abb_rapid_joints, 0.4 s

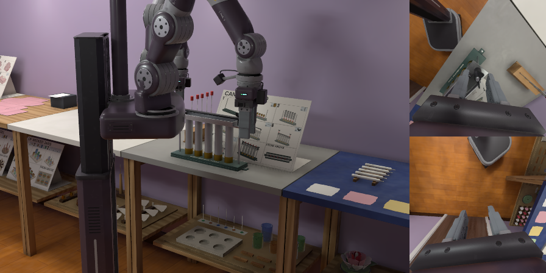R joints 40 22 -14 133 0 38 -15, 299 -388 315, 0 0 -100, 42 91 0, 47. L joints 68 7 29 128 0 16 -77, 154 419 223, 0 0 -100, 17 99 0, 40. Torso joints 809. Base. Camera 66 -1661 649, 9 96 -26, 100 -9 1
T_ROB_R: MoveAbsJ [39.8,22.4,-13.9,133.5,0.0,38.3,-15.1], vmax, fine, tool0;
T_ROB_R: g_MoveTo 46.7;
T_ROB_L: MoveAbsJ [67.7,7.3,28.8,128.1,-0.4,15.9,-77.1], vmax, fine, tool0;
T_ROB_L: g_MoveTo 39.7;
Set_torso [808.5];
Set_base [0.0,0.0,0.0];

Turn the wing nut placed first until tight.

T_ROB_R: MoveAbsJ [39.9,22.4,-13.9,133.4,0.1,38.3,-15.1], vmax, fine, tool0;
T_ROB_L: MoveAbsJ [67.7,5.8,27.6,128.6,-0.4,18.3,-77.4], vmax, fine, tool0;
